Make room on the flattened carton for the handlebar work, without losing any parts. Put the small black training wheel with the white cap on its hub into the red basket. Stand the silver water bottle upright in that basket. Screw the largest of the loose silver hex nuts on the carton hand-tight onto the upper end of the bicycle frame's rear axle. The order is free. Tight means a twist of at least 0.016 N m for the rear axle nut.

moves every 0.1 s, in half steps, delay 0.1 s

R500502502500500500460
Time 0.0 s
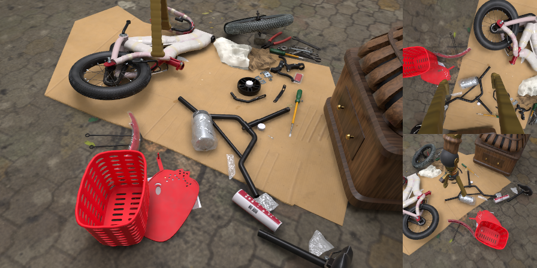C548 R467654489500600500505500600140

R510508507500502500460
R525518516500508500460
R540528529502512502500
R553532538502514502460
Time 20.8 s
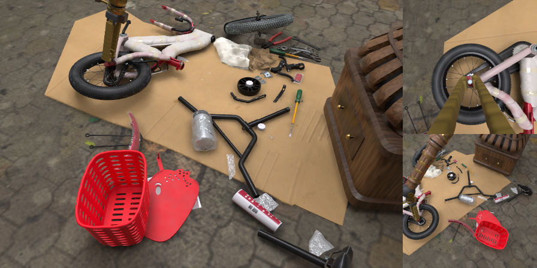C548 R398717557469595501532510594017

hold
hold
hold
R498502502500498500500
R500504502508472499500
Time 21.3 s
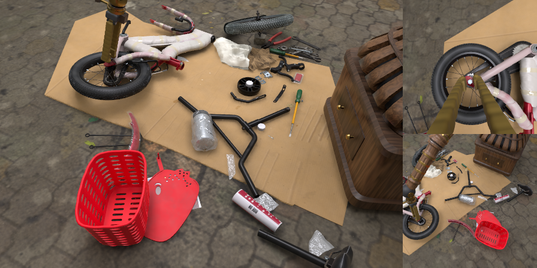C548 R398717557469595501532510594023

R500504500518438497500
R500506498526418498500
R500506500528414500500
R500506500526414500500
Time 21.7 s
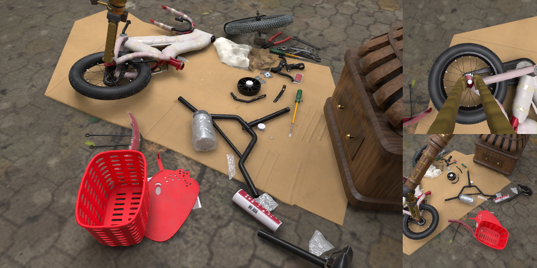C548 R398717557470595501487495599023

R502504500526416498500
R502504500528414498500
R500504500528414498500
R500506500526414498500
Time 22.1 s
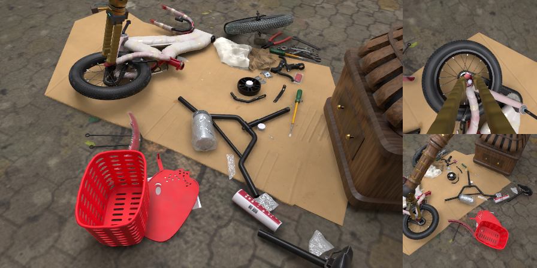C548 R399717557470595501432478569023

R500506500526414500500
R500506500528414500500
R500504500528416498500
R500504500524426498500
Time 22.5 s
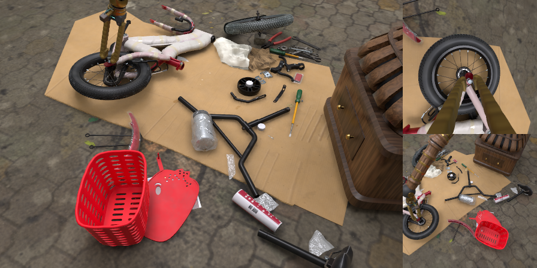C548 R399718557469595501405470510023

R500504502514456499500
hold
hold
R500504500498500500488
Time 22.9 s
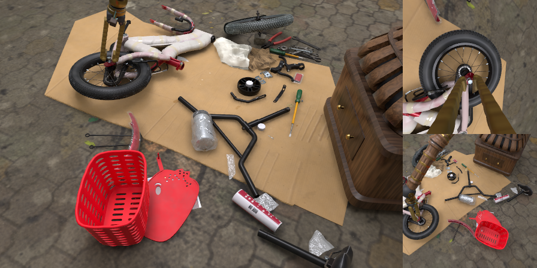C548 R399718557470595501406470482023

hold
hold
hold
hold
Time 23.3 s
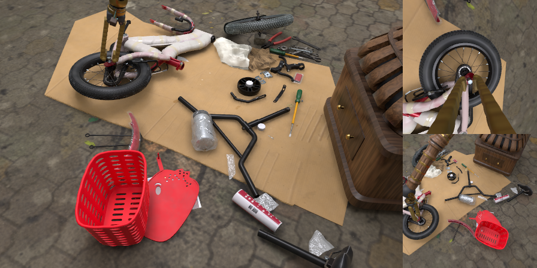C548 R399718557470595500406470482023

hold
hold
hold
hold
hold
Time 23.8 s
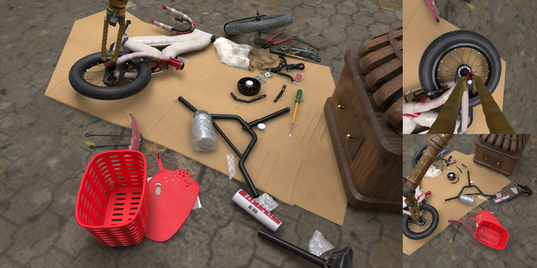C548 R399718557470595500406470482015

R502504500500502500500
R502504500492526501500
R502504502480560500500
R502504502474582500500
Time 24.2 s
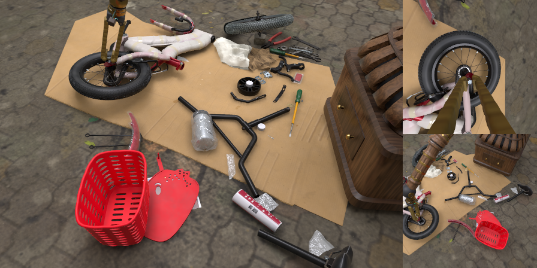C548 R399718557469595500405469503015

R502504502472588500500
R500506500472588502500
R500508500470588502500
R500510500470590500500
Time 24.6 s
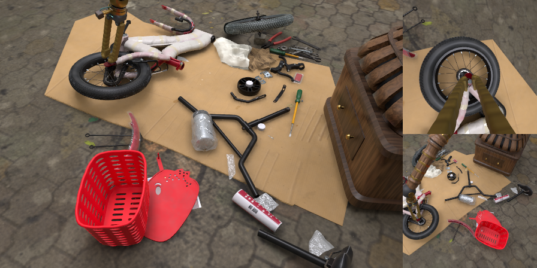C548 R399717557469595501428476565013

R500510500470590500500
R500510500472588500500
R500510500472588500500
R500510500470588502500
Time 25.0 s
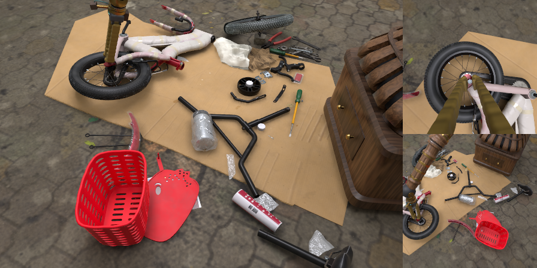C548 R399717557470595501483493598014

R500510500470588502500
R500508498472588502500
R500508498472590500500
R500508498470590500500
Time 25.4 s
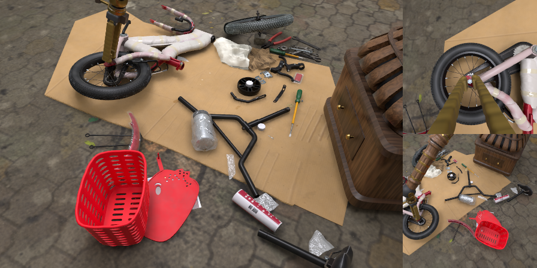C548 R399717557469595501545514588015

R500506500470588502500
R500506500472588502500
R500506500472588502500
R500504500470588502500
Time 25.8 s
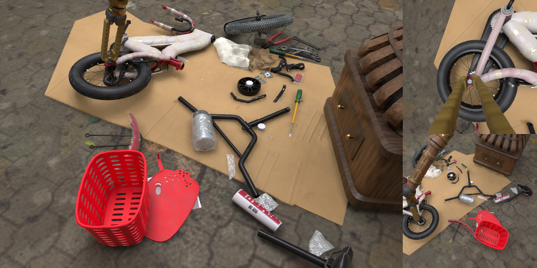C548 R399718557470595501588528539015

R500504500470588502500
R502504500472588500500
R502504500472588502500
R500506500472588502500
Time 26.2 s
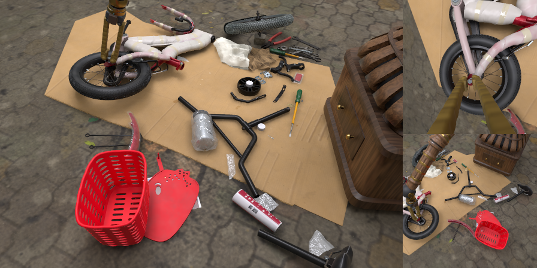C548 R399717557469595501591530472013

R500508500472588500500
R500508500470588500500
R500510500470588502500
R500512500472588502500
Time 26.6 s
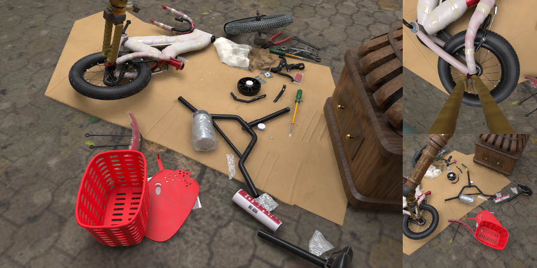C548 R399717557469595500555518418014

R500512500472588500500
R500510500472588500500
R500510500472586502500
R500510498480558500500
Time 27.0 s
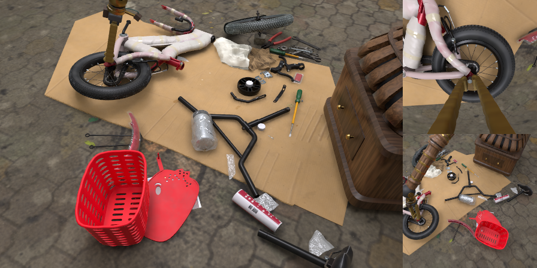C548 R399717557469595501494499400015

R502508498492524499500
hold
hold
R500504500500500500500
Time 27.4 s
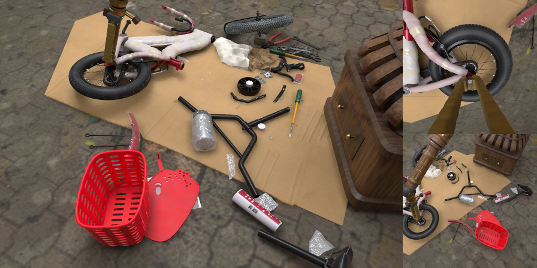C548 R399717557469595501483495402015

hold
hold
hold
hold
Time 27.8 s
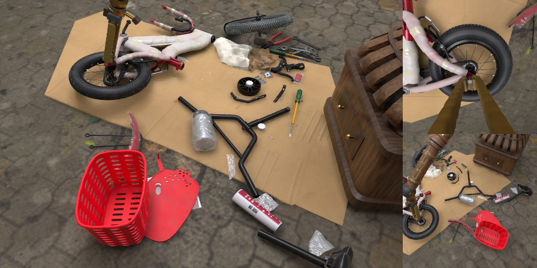C548 R399717557469595501483496402014

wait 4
R500504500500500500510
R500504500500500500509
hold
hold
hold
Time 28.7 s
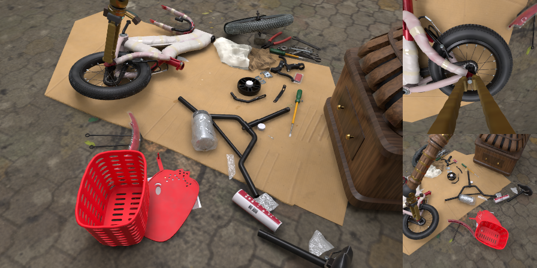C548 R399718557469595501483496402022

hold
hold
hold
R500504500504484498500
R500504500514452497500
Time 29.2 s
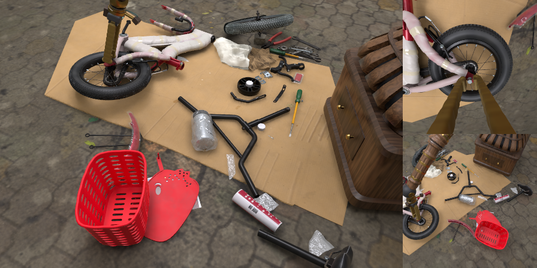C548 R399718557469595501487497401024

R500506500522428498500
R498504500526416500500
R500504500526414500500
R500502502526414498500
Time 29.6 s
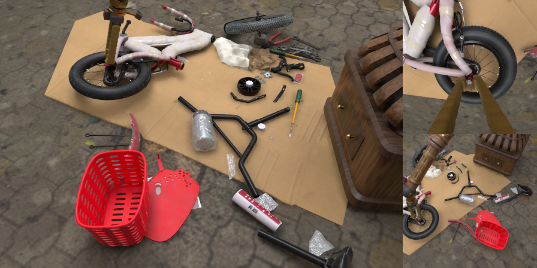C548 R399718557469595500544514411024

R498502502528414498500
R498504500528414498500
R500504500526414498500
R500504500526414498500
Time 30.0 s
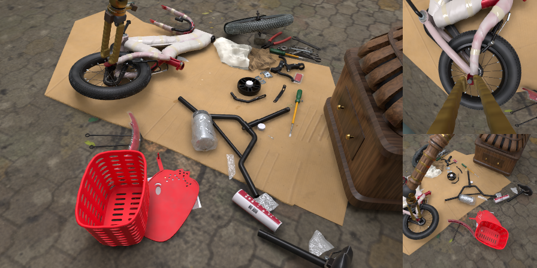C548 R399718557470595501587528459024

R502504502528412500500
R502506504528412500500
R500506504528414498500
R500506500526414498500
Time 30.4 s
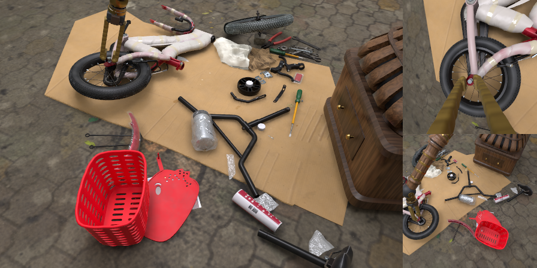C548 R399718557470595501592529524023

R498504502526412498500
R500506502528412500500
R500506500528414500500
R500506502528414498500
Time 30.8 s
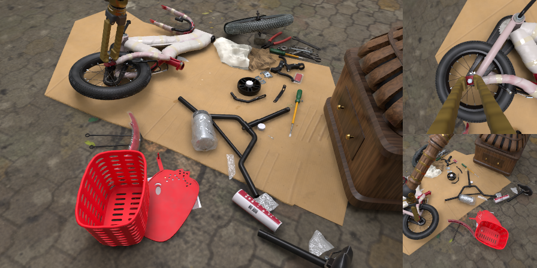C548 R399718557469595501558518579023

R498504500528412498500
R498504500526412500500
R498502500526414500500
R500504502528414498500
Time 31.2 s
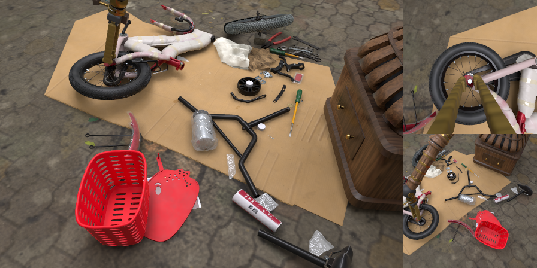C548 R399718557469595500498499600024

R498502500528414498500
R500504500528414498500
R500504500528414498500
R500504500528414498500
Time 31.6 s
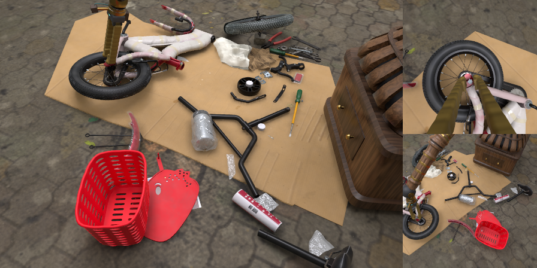C548 R399718557470595501439480577024

R500504500526414498500
R500502500526414500500
R500504502528414500500
R500504504528412500500
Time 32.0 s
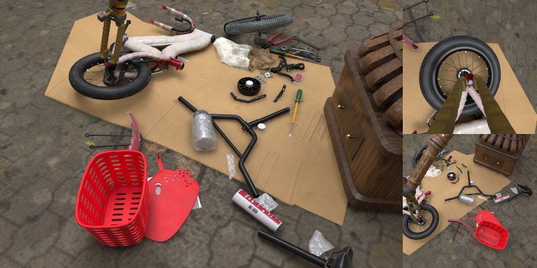C548 R399718556469595500409471529024

R500506506528412498500
R500506502526422498500
R500506500516452499500
hold
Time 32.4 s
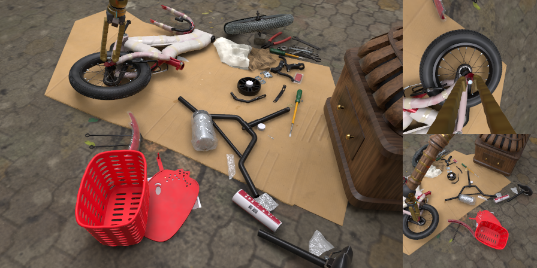C548 R399718557470595501410472467023

hold
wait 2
R498504500500500500488
hold
hold
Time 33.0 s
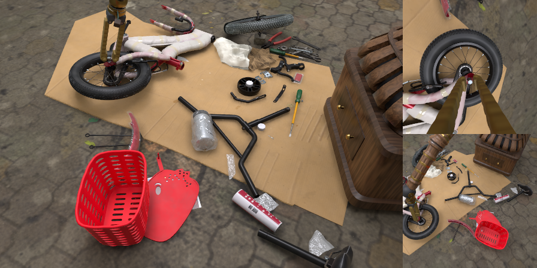C548 R399718557470595501410472466024

hold
hold
hold
hold
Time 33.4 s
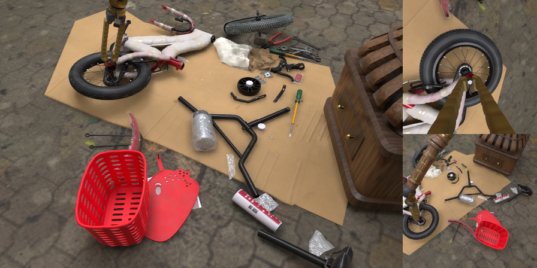C548 R399718557470595501410472466015

hold
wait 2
R500504502496508502500
R500504502486540501500
R500504502478570500500
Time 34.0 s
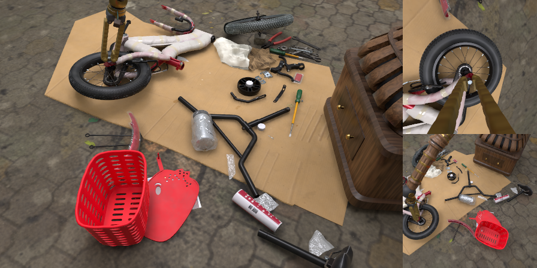C548 R399718557469595500409471471015

R502504502474584500500
R502504502472588502500
R502506502472588502500
R500508500472586500500
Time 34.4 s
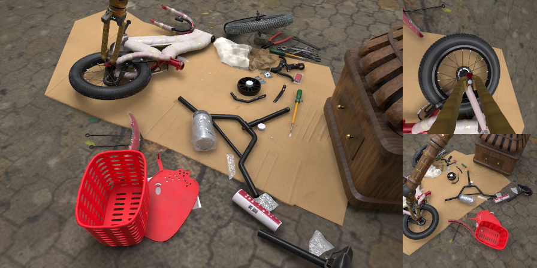C548 R399717557469595501411471534013

R500508500470586500500
R500510500470588502500
R500512500472588502500
R502512500472588500500
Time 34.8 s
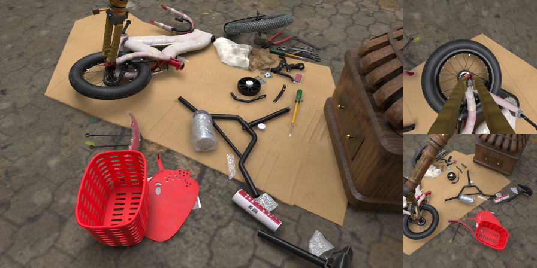C548 R399717557469595501450483585014

R502510498470588500500
R502510498470588500500
R500508498472588500500
R500508498472586502500
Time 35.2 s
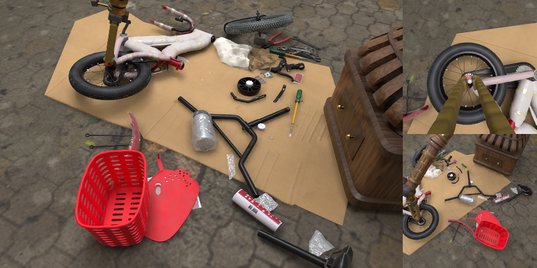C548 R399717557470595501512503599015

R500508498472586502500
R500508498470588502500
R500506498470588500500
R500506500472588502500
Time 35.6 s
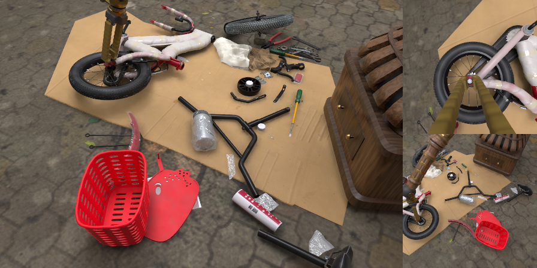C548 R399718557469595501568521570015

R500506500472586502500
R500504500472586502500
R500504502470586502500
R502504502472588502500
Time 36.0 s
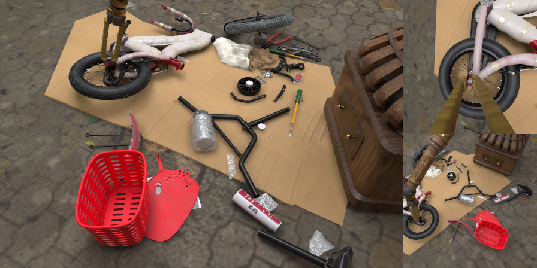C548 R399718557470595501595530511015

R502504502472588502500
R500506500472586500500
R500508500472586500500
R500510500472588500500
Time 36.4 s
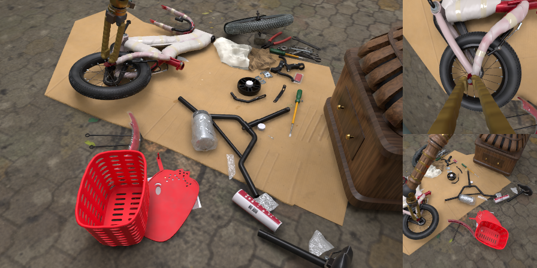C548 R399717557469595500580526447013

R500510500472588500500
R500512500472586502500
R502512500472586502500
R502510498470586502500
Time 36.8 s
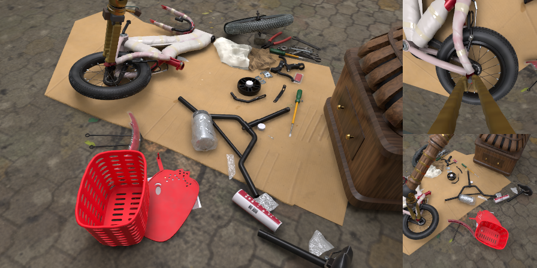C548 R399717557469595501531511406014

R502510498472584500500
R500508498482556501500
hold
hold
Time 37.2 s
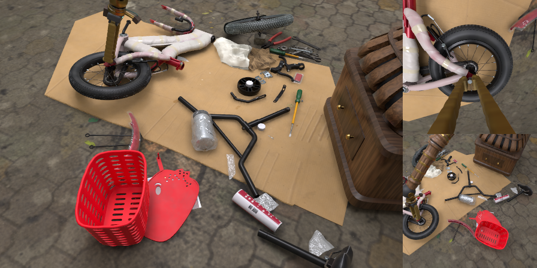C548 R399718557469595501483495401015

hold
R500506498500500498510
R500506498500500498508
hold
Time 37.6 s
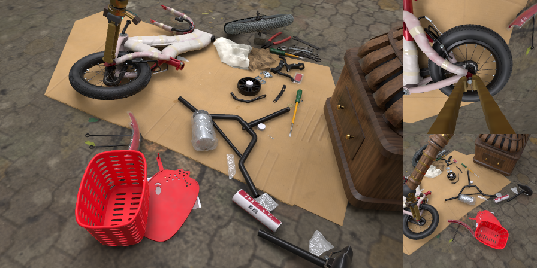C548 R399718557470595501483495402015

hold
hold
hold
hold
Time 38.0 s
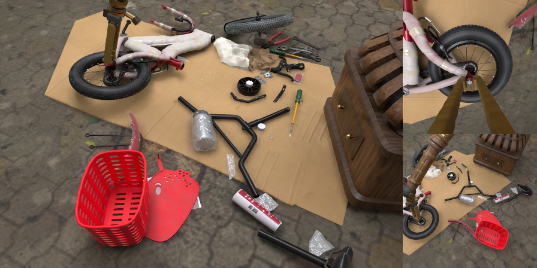C548 R399718557470595501483495402023

hold
R500504502504484500500
R500504502514450499500
R500504500524424500500
R498504500528414500500
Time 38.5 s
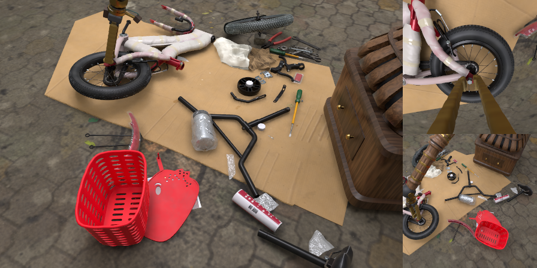C548 R399718557469595500515505401023

R498502500528414498500
R500502502526414498500
R500502500526414498500
R500504500528414498500
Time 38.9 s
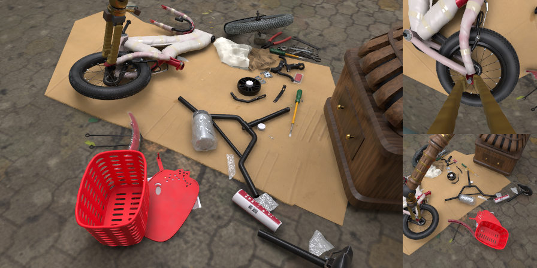C548 R399718557470595500570523432023

R500504500528412498500
R500504502526412498500
R502504506526414500500
R502508504526414500500
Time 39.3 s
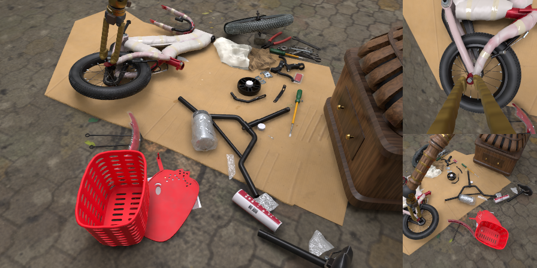C548 R399718557470595501595530493023

R500508502526412500500
R500506502528412498500
R500506504528412498500
R498506500528414500500
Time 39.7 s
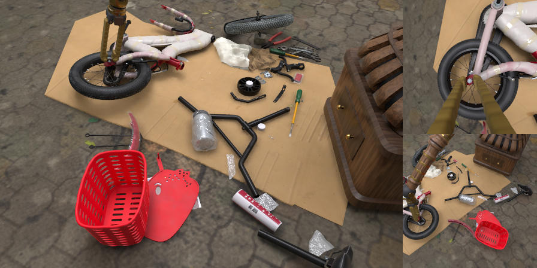C548 R399718557470595501579524557023

R498508502526414500500
R498508502526412500500
R500506502528412498500
R500508500528414500500
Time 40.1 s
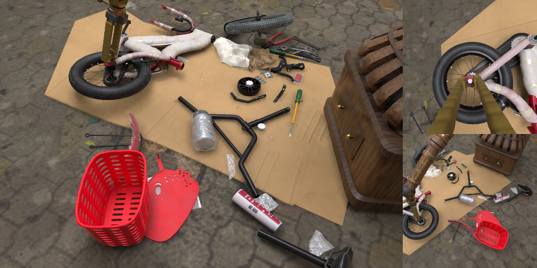C548 R399718557470595500528509596023

R498502500528414500500
R500502500528414498500
R500502500528412498500
R498502500526412498500
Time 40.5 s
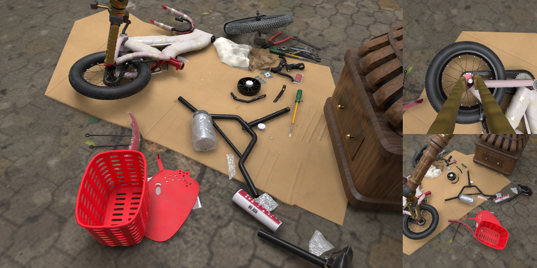C548 R399718557470595501465488593023

R498502500526414498500
R500506500528414500500
R500504500528414500500
R500504500528414498500
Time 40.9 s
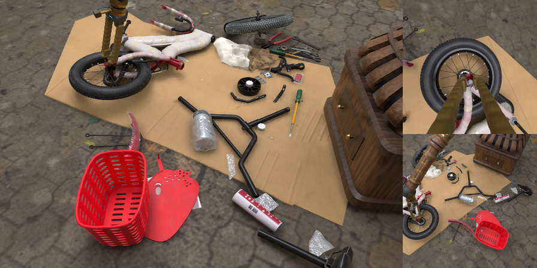C548 R399718557469595500418473550023

R500502502528414498500
R500504506528412500500
R500506506526412500500
R498506504524424500500
